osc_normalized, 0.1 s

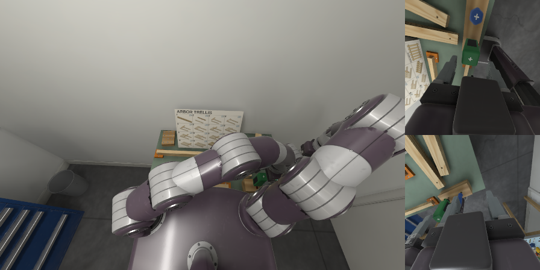R 286 -479 286, 0 0 -100, -25 -97 0, 62. L 222 -295 248, 0 0 -100, -100 2 0, 70. Base. Camera 12 -3 905, 56 0 -83, 0 -100 0

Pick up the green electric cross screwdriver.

[0.000, 0.000, 0.000, 0.000, 0.000, 0.000, -0.33, 0.011, -0.004, -0.106, 0.000, 0.000, 0.000, -0.49, 0.000, 0.000, 0.000]
